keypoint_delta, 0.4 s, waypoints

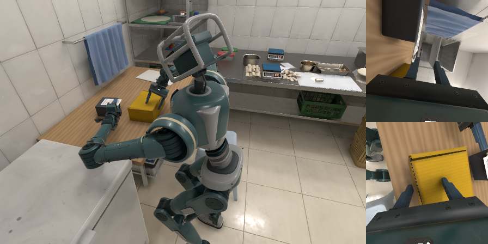R -195 667 1089, -43 87 -24, -90 -37 24, 73. L -411 643 1066, -8 -1 100, 1 -100 0, 36. Base. Camera 753, -1 59 81, 100 2 0

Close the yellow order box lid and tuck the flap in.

R497482501501498500508505500 L493527520500500500500500500 B500500500
